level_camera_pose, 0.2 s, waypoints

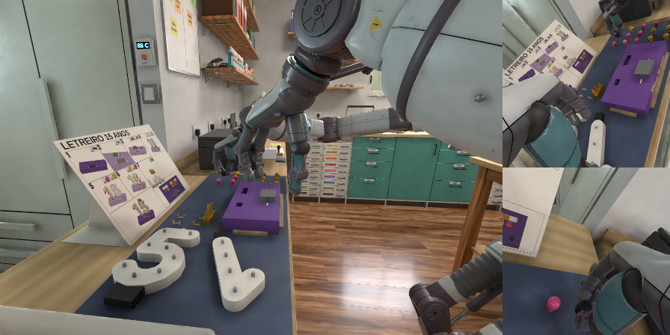R -115 288 986, -5 100 3, -83 -5 56, 15, tips 22 41 153, 33 76 155, 9 76 155. L 38 132 413, -1 100 0, 67 1 -74, 76, tips 21 -10 153, 34 -106 155, 9 -107 154. Base. Camera 354, 0 27 96, 100 0 0
R471572497495600503417495556015t500500500i500500500m500500500 L510533353499600500567501426076t500500500i500500500m500500500 B500500500

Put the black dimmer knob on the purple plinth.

R492565479495600502402495521000t501513496i499494498m499493497 Lm500501500 B500501500
